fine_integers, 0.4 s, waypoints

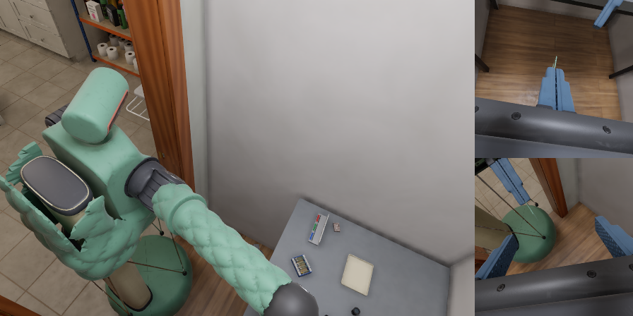R 206 -498 871, 29 72 -64, 91 -42 -6, 108. L 200 -388 848, -5 -74 -67, -100 3 4, 0. Camera -256 -712 2183, 53 32 -79, 58 -81 6
20617,-49812,87102,-20898,-12944,-9347,10835,20045,-38765,84766,17022,-17244,7140,0

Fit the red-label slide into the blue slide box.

22600,-54456,89100,-24718,-8169,-10677,10834,24508,-36494,90657,17209,-16935,7978,0
